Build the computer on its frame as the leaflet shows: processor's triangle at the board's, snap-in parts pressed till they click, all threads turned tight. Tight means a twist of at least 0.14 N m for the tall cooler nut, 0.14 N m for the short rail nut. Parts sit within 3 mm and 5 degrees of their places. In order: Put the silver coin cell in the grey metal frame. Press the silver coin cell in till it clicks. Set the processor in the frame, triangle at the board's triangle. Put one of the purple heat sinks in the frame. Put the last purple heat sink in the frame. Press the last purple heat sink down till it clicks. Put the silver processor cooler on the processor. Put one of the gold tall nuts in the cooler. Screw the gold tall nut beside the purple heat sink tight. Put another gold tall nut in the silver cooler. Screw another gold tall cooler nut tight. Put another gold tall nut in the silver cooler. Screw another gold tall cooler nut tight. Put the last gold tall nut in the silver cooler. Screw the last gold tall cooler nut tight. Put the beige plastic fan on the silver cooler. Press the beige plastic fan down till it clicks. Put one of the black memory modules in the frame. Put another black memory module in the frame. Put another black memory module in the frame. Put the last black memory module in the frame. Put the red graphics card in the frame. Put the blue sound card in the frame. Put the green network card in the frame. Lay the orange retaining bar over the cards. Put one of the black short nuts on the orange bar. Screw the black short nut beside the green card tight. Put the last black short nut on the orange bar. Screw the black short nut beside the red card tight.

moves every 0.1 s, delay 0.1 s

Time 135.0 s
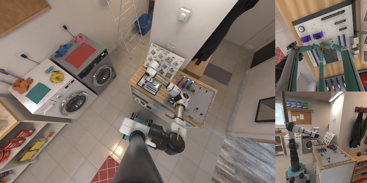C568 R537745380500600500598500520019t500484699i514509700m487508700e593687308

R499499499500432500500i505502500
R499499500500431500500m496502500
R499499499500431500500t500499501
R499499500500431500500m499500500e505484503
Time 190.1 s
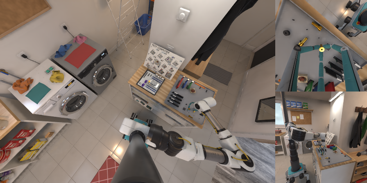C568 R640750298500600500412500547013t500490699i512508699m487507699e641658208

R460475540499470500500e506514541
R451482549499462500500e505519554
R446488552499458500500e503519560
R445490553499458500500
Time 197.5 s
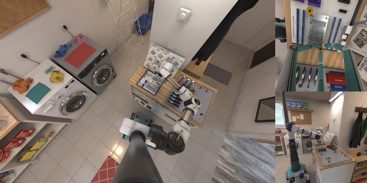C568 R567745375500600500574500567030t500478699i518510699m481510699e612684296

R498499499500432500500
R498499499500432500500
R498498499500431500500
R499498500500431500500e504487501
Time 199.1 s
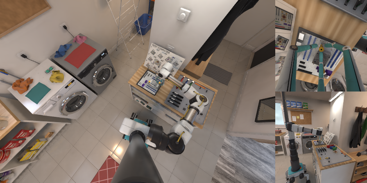C568 R567745375500600500440500420030t500479699i518511700m481511700e616670298

R499499499500431500500t500504501i495497500m505497500
R499499499500435500500t500505500i495497500e501493501
R499499500500455500500t500506500i495497500m505497500
R499499499500477500500t500506500i495497500m505497500
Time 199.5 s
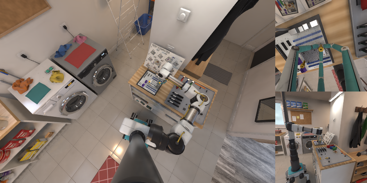C568 R567745375500600500518500402020t500483700i514508700m485508700e616667298

R499499499t500505500i495497500m501500500
R499499499t500504498i495497497m506497497
Rt500509496i488493495m514493494
Rt500511495i487492494m517491493
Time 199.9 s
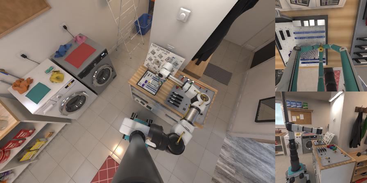C568 R567745375500600500537500407015t500486700i511506700m486507700e616666298

Rt500511496i487493495m516492494
R499498499500512500500
R498498499500534500500t500510497
R498498499500554500500
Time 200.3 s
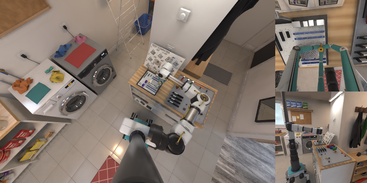C568 R567745375500600500530500405013t500487699i511505699m487508699e616667298

R498498498500565500500
R498498499500568500500t500511496i484495494m514489494e500505499
R498498499500568500500t500512496i482494493m516488493
R497498499500568499500t500514495i480493492m517487492
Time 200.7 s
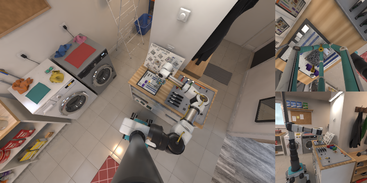C568 R566745375500600500456500410013t500487699i511505699m488508699e616669297

R497498499500568499500i479493492m519486492
R497498499500569500500t500514495
R498498500501569500500e499506499
R498498500500569500500
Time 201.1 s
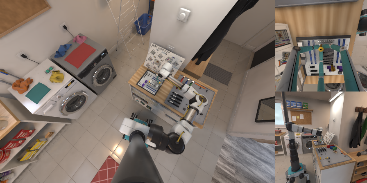C568 R566745375500600500404500472013t500487699i511505699m488507699e615672297

R498498500500568500500
R499499500500568500500
R499498500500569500500i478494491m518486491
R499498500500569500500
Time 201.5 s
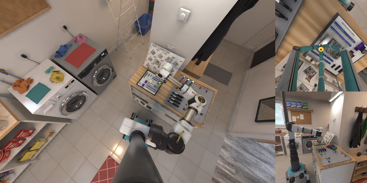C568 R566745375500600500414500552013t500487699i511505699m488507700e614675297

R499498500500569500500e499509498
R500498500500568500500
R500498500500568499500
R500498500500569499500
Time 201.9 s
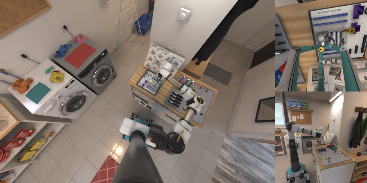C568 R566745375500600500480500598013t500488699i510506699m487507700e614678297

R500498499500569499500
R500498499501569500500e497512497
R501498499501569500500
R500498498500569500500
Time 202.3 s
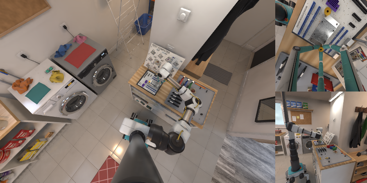C568 R566745375500600500559500581013t500488699i510506699m487507700e612683296

R500499498500568500500e495512499
R500498498500568500500t500507498i489496496m510494496
R500498498500568500500t500499500i500499500m500499500
R500498497500544500500i501501500m499500500
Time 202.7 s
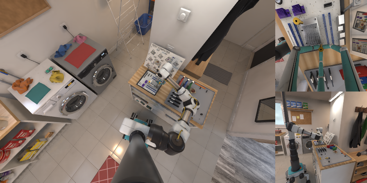C568 R566745375500600500599500511014t500487699i511506699m487507700e611687295

R499499498500500499500t500499500i500502500m498500500
R499499498500460499500t500499500i500502500m498501500e505489501
R498499499500439499500t500498500i501501500m497502500
R499499499500432500500t500494500i506503499m496503500
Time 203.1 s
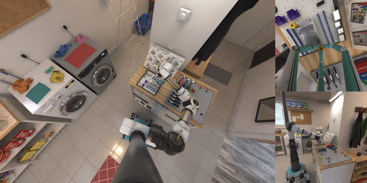C568 R566745375500600500599500513020t500484699i513508700m485508700e610689295

R499499499499431500500t500494500
R499499499499431500500t500497500i503502500e506485502
R499499500500431500500
R498499500500431500500
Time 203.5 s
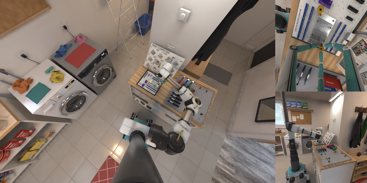C568 R566745375500600500557500582030t500478699i519511699m481510700e612683296

R498499499500431500500
R498499499500432500500
R499498499500432500500e504488501
R499498499500431500500
